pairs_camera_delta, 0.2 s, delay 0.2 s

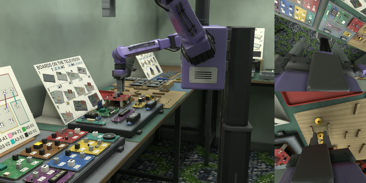R -95 -8 1994, 0 98 21, 33 -20 92, 21. L -106 -294 1309, -1 98 21, 13 -21 97, 94. Base. Camera 1275, 1 -98 -21

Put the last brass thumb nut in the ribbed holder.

R: position x=+0 y=+40 z=+8 rotation rx=+0.0 ry=+0.1 rz=+0.1 grip=-21 | L: position x=+0 y=+0 z=+0
